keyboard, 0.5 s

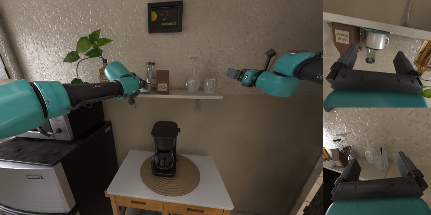R 392 -1 585, -30 -22 93, 95 0 31, 94. L -139 74 629, 19 34 92, -98 -1 21, 94. Camera 1546, 0 31 95, 100 0 0

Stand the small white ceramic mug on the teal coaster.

L> a4 s21
